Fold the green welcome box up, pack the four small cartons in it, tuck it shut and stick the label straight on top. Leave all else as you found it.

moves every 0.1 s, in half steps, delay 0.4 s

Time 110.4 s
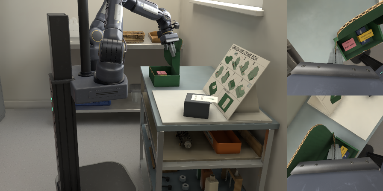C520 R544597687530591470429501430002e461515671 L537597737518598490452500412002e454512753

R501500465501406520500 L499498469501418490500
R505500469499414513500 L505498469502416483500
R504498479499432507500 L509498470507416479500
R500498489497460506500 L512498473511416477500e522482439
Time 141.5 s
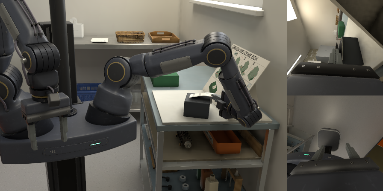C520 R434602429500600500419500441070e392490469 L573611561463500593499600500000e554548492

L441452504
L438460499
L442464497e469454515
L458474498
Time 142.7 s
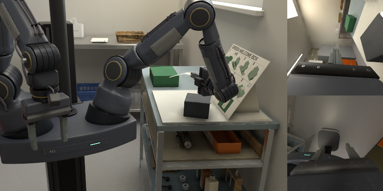C520 R434602429500600500419500441070e392490469 L550589563463500593499600500000e539519495

B465527559
B461530566
B458532571
B457533573
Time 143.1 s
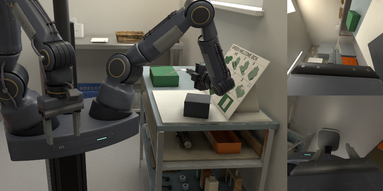C520 R443602439500600500425500434070e397490474 L547589584455500589499600500000e541519511

B456534575
B459532571
B462529565
L497498494501500499500 B466526558
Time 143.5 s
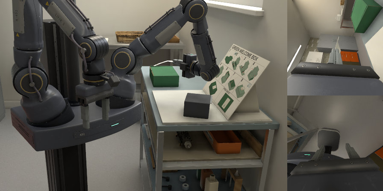C520 R462602466500600500440500420070e409490490 L534589629437499578499600500000e543519554

B471522549
B479517536
B486512524
B493506513
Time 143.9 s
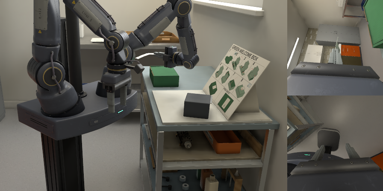C520 R475602497500600500458500409070e418490509 L511589671422500563499600500000e536519601

B498507511
B498518523
B496532540
B494541551
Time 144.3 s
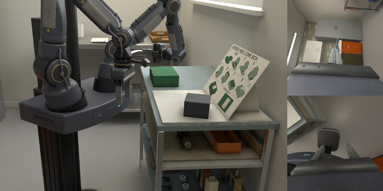C520 R479602513500600500467500405070e421490521 L496589690416500555500600500000e527519626

B493541551
B494534543
B497520526
hold
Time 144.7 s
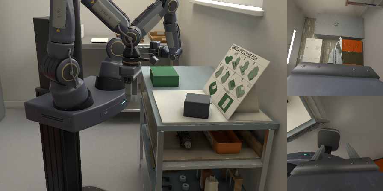C520 R488602526500600500476500403070e428490528 L490589704412500547500600500000e526519641

B500500501
L498496496 B500500501
B500502503
B499504505
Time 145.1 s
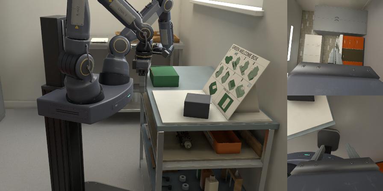C520 R497602546500600499486499401070e439490542 L480589723407500537500600500000e522519667

B499505506
B499506506
B500506507
B500507509
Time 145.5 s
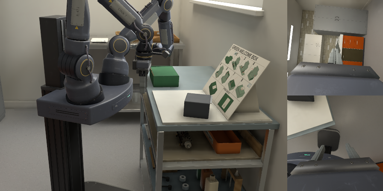C520 R498602546500600500487500401070e440490543 L480589723407500537500600500000e522519667

B499507510
B498508510
B499509511
B499509512
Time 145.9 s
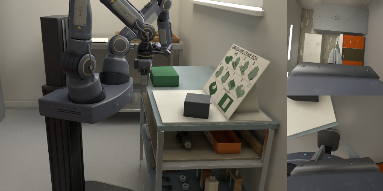C520 R499602550500600500489500401070e441490545 L478589726406500535500600500000e521519672

B499509512
B499510513
B499511513
B498511513
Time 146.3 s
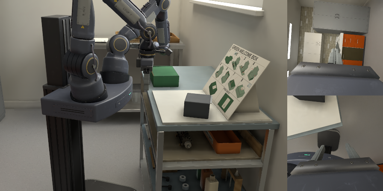C520 R501602556500600500492500400070e443490549 L474589731405500532500600500000e519519678

B498510514
B499510514
B499511513
B499511513
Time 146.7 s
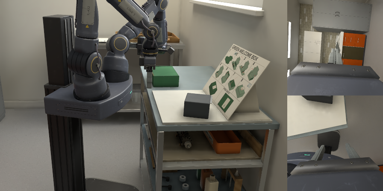C520 R504602563500600500496500400070e446490554 L470589737404500528500600500000e517519685

B498510513
B498510513
B499510512
B499509512
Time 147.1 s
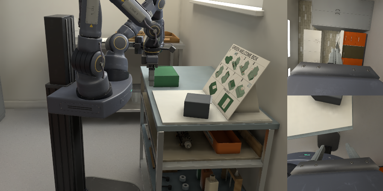C520 R506602570500600500500500400070e449490559 L465589743403500524500600500000e514519693

B499508511
B499508510
B499507509
B499507509
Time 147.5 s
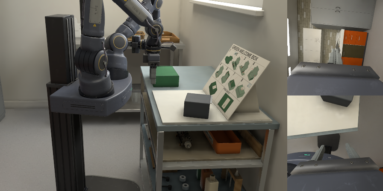C520 R508602577500600500504500400070e451490564 L460589748402500520500600500000e511519701

B499506508
B499505507
B500504505
B500504504
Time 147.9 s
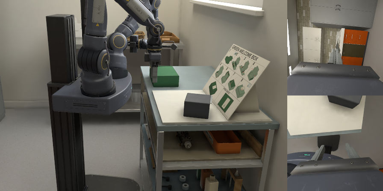C520 R509602583500600500507500400070e453490568 L456589752402500517500600500000e508519706

B500503503
B500502503
hold
hold
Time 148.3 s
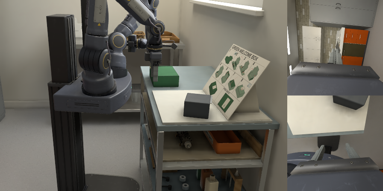C520 R510602586500600500509500400070e454490571 L453589755401500516500600500000e506519710

hold
hold
hold
hold
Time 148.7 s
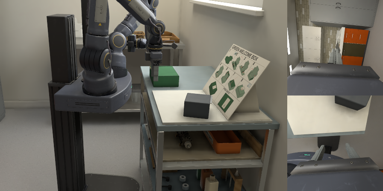C520 R510602588500600500510500400070e455490572 L453589756401500515500600500000e506519712

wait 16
B500499499
B500499498
B500501501
hold
hold
B494504508
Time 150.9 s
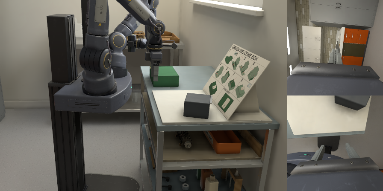C520 R510602587500600500510500400070e455490572 L453589756401500515500600500000e506519712

B482512524
B469519541
B462524550
B461525551
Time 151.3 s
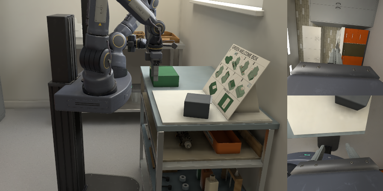C520 R510602588500600500510500401070e455490572 L452589756401500515500600500000e506519712

B469520542
B481512527
hold
hold
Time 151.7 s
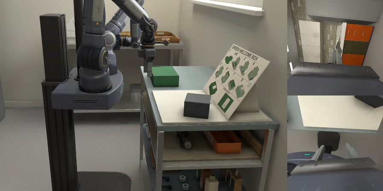C520 R501601608500600500523500403070e449490582 L422589767400500502500600500000e484519728

hold
hold
hold
hold
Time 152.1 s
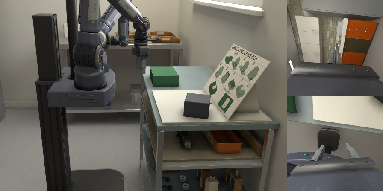C520 R495602617500600500529500404070e444490591 L406589771400500495500600500000e467519738

hold
hold
R518502533500502500466 L528506471501488499500
R541504573500504500500 L558516439501474496500
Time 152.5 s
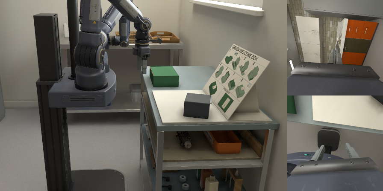C520 R496602617500600500529500404070e444490591 L407589771400500496500600500000e467519738

R556504598500508500500 L576524417501460493500
R561504607500512500500 L581528397503446489500
R562506612501512499500 L583528386504438487500
R562506612501512499500 L585524382504434487500
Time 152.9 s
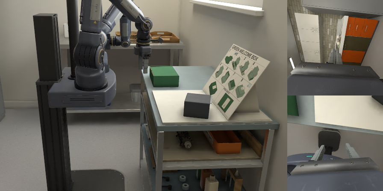C520 R499602622500600500528500404070e446491594 L411590766401501489501600501000e468520738

R564504616503512500500e542554589 L590518382504430487500
R562504612503512500500 L596514390504430490500
R565506614501512499500 L606510394504426493500
R564506607501512499500 L611504404503428494500
